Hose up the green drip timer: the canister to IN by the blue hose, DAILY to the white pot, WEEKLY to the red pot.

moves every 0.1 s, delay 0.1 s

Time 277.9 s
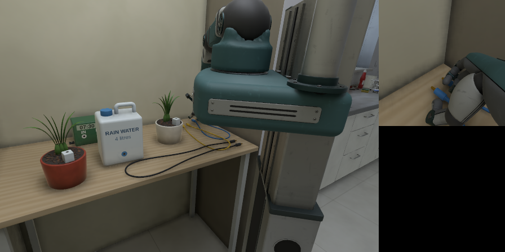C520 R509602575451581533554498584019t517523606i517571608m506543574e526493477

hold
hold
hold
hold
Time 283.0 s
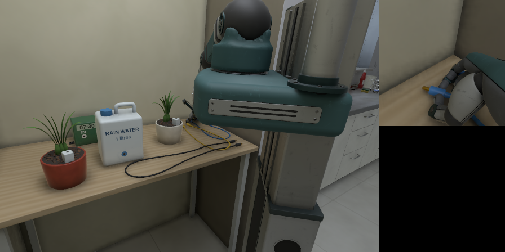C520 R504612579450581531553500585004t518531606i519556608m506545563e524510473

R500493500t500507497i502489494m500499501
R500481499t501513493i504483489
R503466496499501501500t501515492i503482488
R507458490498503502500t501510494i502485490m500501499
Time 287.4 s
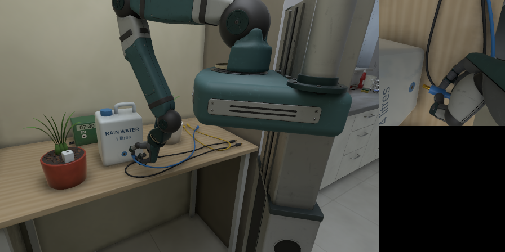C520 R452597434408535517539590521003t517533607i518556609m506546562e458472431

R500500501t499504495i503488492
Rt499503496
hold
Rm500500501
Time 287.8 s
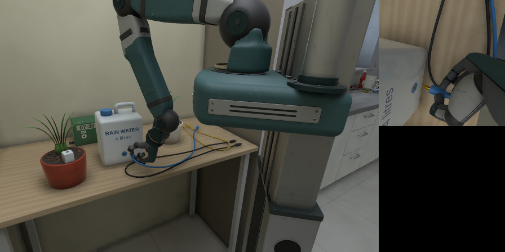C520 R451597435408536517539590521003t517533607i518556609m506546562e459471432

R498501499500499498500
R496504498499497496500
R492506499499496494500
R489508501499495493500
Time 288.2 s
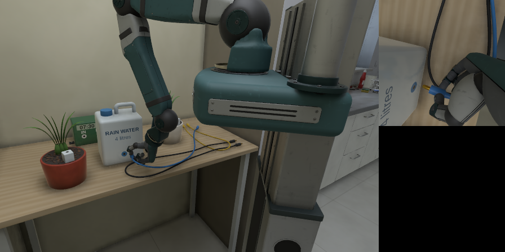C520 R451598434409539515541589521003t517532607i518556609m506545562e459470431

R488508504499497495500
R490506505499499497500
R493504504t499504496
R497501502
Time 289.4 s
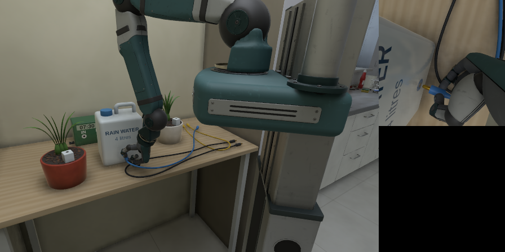C520 R445602437412546511547586522003t517532607i518556609m506546562e459468431

R498500504500501501500
R498500503500503503500
R499499503500504504500
R500499503500503503500t499505496i503487492
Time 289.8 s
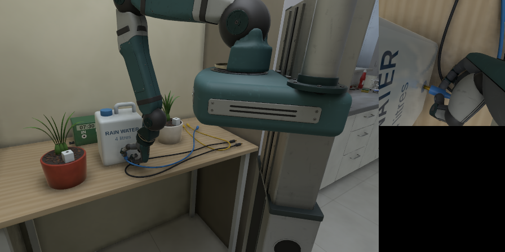C520 R444602438411544513546586521003t517532606i518556609m506546562e459469431

R500498504t499507495i503485491
Rt500509494i504484489
Rt501511492i504482487
Rt501512491i504480485
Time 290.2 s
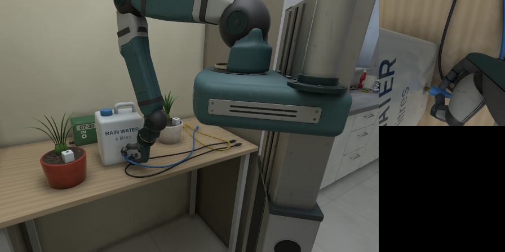C520 R444602439411542515544587519003t516533607i518556609m506546562e459469432

Rt502514490i505479484
hold
hold
R498499503
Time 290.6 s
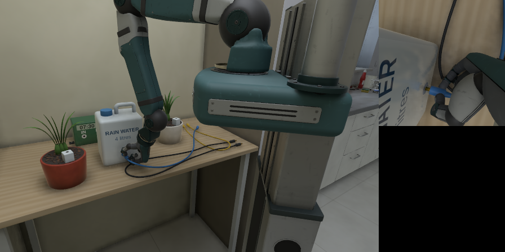C520 R444602439411542515544587519003t516533607i518556609m506546563e459469432

R495499511501499499500
R490499520502499497500
R486499528502499497500
R483499534502498497500t505515490i505479484
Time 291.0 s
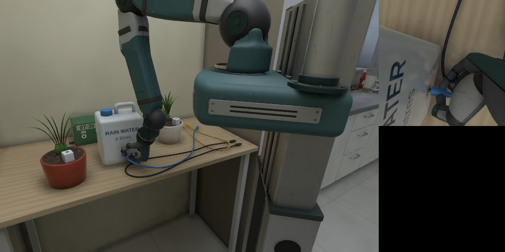C520 R443602442411544515546586521002t514534606i518557610m506546563e460468434

R481499536503498496500
R482498536502498496500
R483498533502498497500
R483498532502498498500
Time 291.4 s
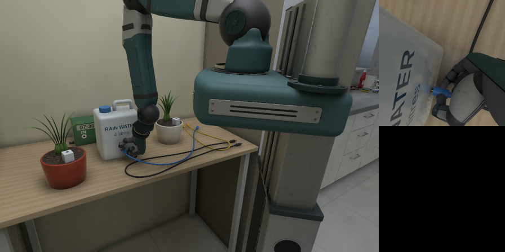C520 R438602454414548514550583524002t515534606i518557609m506546563e464465439

R486498526502498498500
R489498520
R493498512
hold
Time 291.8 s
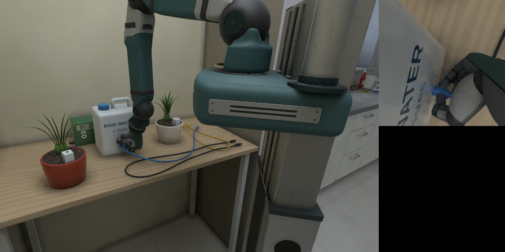C520 R433602463415551513552581527002t515534606i518557609m506546563e466465442

hold
R498499502
Rt505517488i506477482
R497498504t505519487i506475480
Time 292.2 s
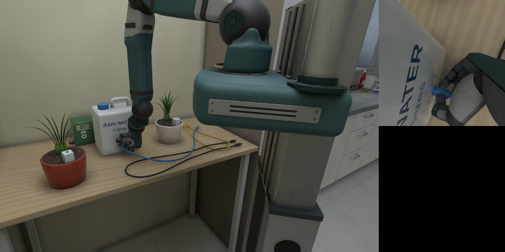C520 R432602464415551513552581528002t515534606i518557609m506546563e467465442

R496498506t505520486i506475479
R494497508501499500500
R492497509
R491497509
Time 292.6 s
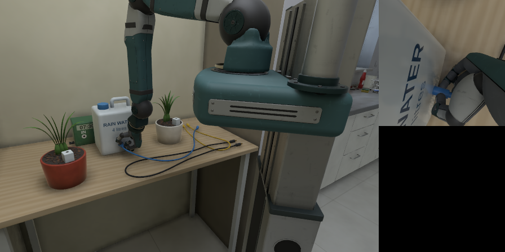C520 R432602465415551513553580528002t515534606i518557610m506546563e467465442

R492496507
R494495505
R494495505
R493495505
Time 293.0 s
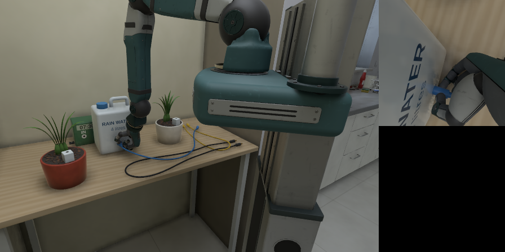C520 R430602466415551513553580528002t516535606i518558610m506546563e467465442

R494494504
hold
R495494504501500501500
hold
hold
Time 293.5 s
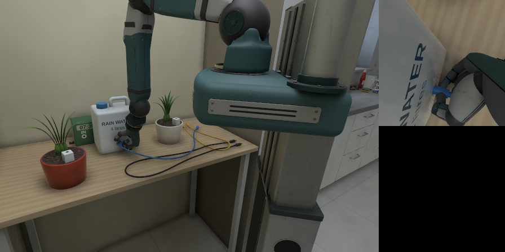C520 R429601466415551513553580527002t516535606i518558610m506546563e467465442

R494495505
R493495506
R492495508
R491495509
R490496509
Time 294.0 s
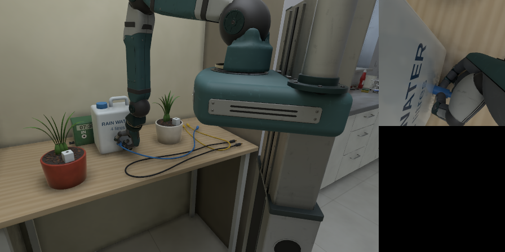C520 R429601466415551513553580527001t516535606i518558610m506546563e467465442

R489496509
R489495508
R489494508
R490493509
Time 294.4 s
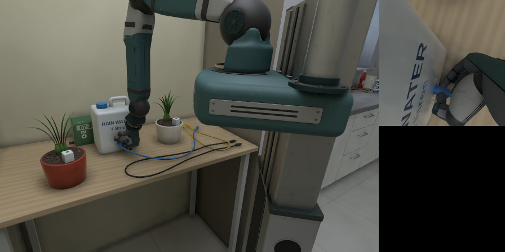C520 R429601467415552513553580527001t515536605i518559610m506546563e467465442

R491493509
R492494510
R492495510501500501500
R492496509
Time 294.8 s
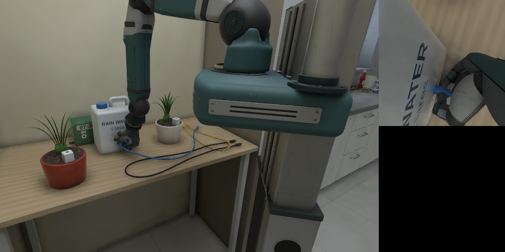C520 R429601467415552513553580527001t515536605i518559610m506546563e467465442

R491497509
R491496508
R490495508
hold
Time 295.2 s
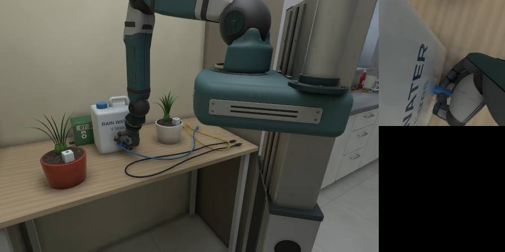C520 R429601467415552513553580527001t514536605i518559610m506546563e467465442

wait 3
R491494509
R490494509
R490495509
R489495508
R489494508502499501500
hold
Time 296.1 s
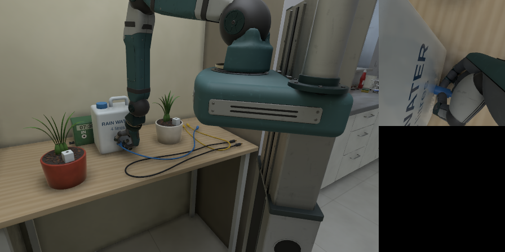C520 R429601467416552513553580526001t514536605i518559610m506546563e467465442

R490493509
R491493510
R492493510
R492494510
